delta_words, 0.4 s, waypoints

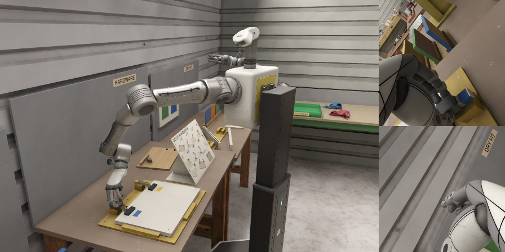R 160 188 2132, -97 -11 -23, -23 4 97, 104, tips 9 -10 133, 25 112 135, 7 113 135, -11 113 131. L -323 742 1176, 19 98 -11, 32 5 95, 22, tips 15 -31 133, 26 -69 136, 6 -70 135, -12 -47 60. Base. Camera 809, 0 31 95, 100 0 0

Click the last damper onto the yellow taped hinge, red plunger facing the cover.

R tipaway 0 L up 13 away 2 tipleft 1 open 7t500502500i500496500m500497499r501503507 B500500500
